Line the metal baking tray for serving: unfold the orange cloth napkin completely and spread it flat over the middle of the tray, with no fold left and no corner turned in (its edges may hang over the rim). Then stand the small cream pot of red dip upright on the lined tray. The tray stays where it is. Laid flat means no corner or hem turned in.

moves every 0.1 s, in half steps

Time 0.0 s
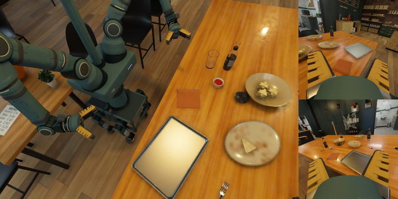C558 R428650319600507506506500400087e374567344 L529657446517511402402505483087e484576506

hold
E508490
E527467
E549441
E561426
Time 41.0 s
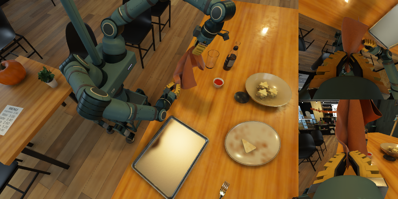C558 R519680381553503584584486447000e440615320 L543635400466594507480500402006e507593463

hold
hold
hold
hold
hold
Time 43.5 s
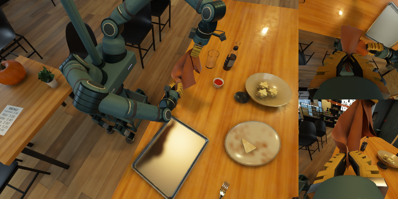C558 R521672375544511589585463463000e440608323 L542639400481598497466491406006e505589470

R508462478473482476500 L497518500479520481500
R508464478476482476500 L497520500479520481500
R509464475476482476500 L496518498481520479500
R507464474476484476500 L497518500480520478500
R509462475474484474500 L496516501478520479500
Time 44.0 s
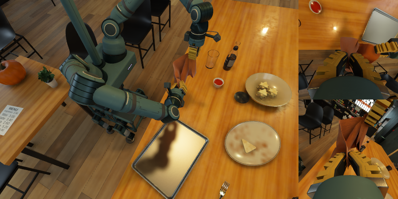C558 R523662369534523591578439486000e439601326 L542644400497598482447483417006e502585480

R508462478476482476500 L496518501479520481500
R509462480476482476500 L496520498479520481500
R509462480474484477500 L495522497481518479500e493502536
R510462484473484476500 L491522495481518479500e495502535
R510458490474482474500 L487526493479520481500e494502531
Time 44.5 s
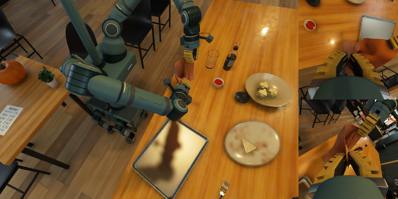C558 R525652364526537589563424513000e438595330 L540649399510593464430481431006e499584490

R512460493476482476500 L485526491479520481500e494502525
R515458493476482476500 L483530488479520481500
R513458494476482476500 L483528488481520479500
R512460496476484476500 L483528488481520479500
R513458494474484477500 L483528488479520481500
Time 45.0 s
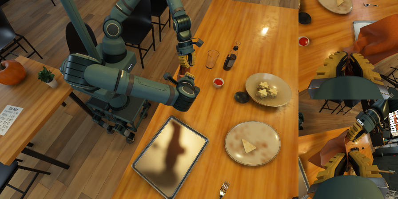C558 R528642363523551583542418539000e439590335 L535657396518582446416484448006e498585495

R513458494474484477500 L483528488479518481500
R515458496474482474500 L483528488479520481500
R513458494474482474500 L483528488481520479500
R515460493476484476500 L483528488481520479532
R512466496478486479500 L481524489485516484500
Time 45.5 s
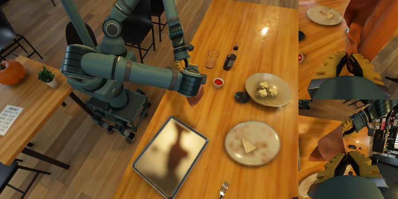C558 R532631361523564573516423562000e439585339 L531664393520568429406493466006e498584493

R509472495481488482500 L484518492486514488500
R506478495482488484500 L491510495488510489500
R508478497479486481500 L496514501491508489500
R509482498478484479500 L498514501493506491500
R506486498478486479500 L496512501495506494500
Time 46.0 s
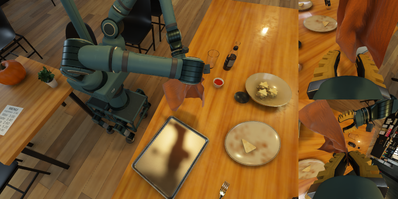C558 R534626360526572564496435576000e438582342 L529668392520560422403498474040e493576481

R504490499479486481500 L492510506495504497500
R504492502482488484500 L488512520492506496500
R504494502486490486500 L481518538490506497500
R502496499491494492500 L471526556488508497500
R502496499496498495500 L464530570485508497500
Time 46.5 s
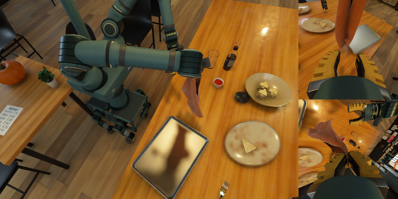C558 R535624360530577557482446582000e437580344 L524672401517552416402499480040e494578485

L463530573485508497500
R501500502499500498500 L468526566488508497500
L476520550490506497500
L484512531493504498500
L494506512
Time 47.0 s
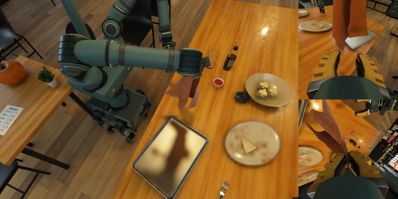C558 R535624360531577556481447583000e436579344 L517677414514544411401500484040e495581493

hold
hold
L499500498
hold
hold
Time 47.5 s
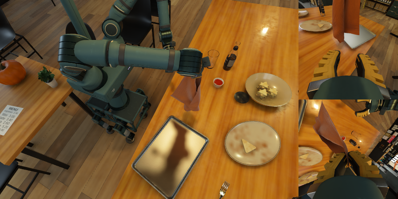C558 R535624360531577556481447583000e436579344 L517677414514544411401500485040e495581493

hold
hold
hold
hold
hold
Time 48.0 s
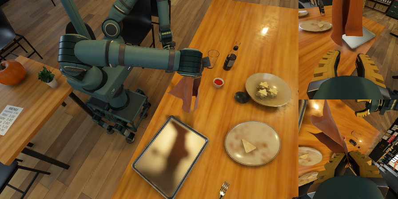C558 R535624360531577556481447583000e436579344 L517677414514544411401500485040e495581493

hold
hold
hold
hold
hold
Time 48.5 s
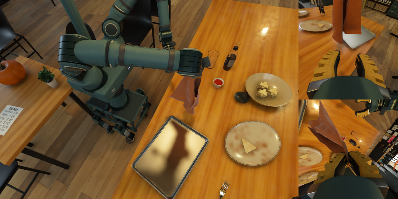C558 R535624360531577556481447583000e436579344 L517677414514544411401500485040e495581493

hold
hold
hold
hold
hold
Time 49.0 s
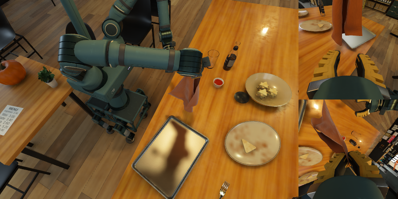C558 R535624360531577556481447583000e436579344 L517677414514544411401500485040e495581493

hold
hold
hold
hold
hold
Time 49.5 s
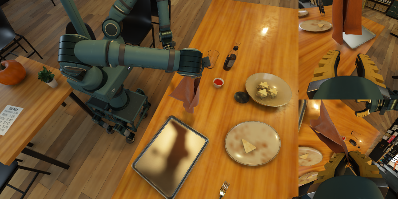C558 R535624360531577556481447583000e436579344 L517677414514544411401500485040e495581493

hold
hold
hold
hold
hold
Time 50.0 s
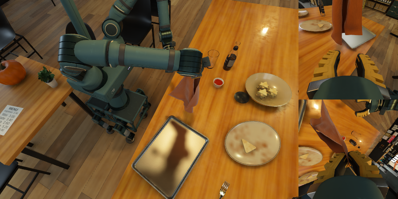C558 R535624360531577556481447583000e436579344 L517677414514544411401500485040e495581493

hold
hold
hold
hold
hold
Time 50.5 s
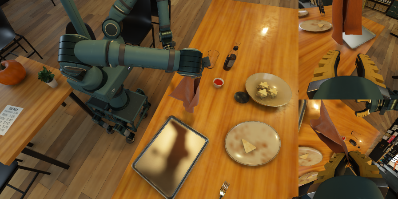C558 R535624360531577556481447583000e436579344 L517677414514544411401500485040e495581493

hold
hold
hold
hold
hold
